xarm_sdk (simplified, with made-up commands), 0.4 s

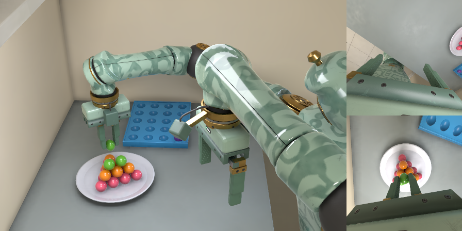R 517 -476 116, 0 -1 -100, -100 -10 0, 24. L 407 -66 282, 0 0 -100, 0 -100 0, 110. Base. Camera 704 502 813, -30 -79 -53, -93 36 -1
right.set_servo_cartesian([517.3, -475.6, 115.6, -179.9, -0.4, -84.5])
right.set_gripper_position(185)
left.set_servo_cartesian([406.9, -65.7, 281.9, -180.0, 0.1, 0.0])
left.set_gripper_position(850)
base.move(0.0, 0.0, 0.0)

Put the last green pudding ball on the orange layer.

right.set_servo_cartesian([516.0, -474.6, 83.7, -180.2, 0.0, -84.9])
right.set_gripper_position(176)
left.set_servo_cartesian([406.7, -65.7, 281.9, -180.0, 0.0, 0.0])
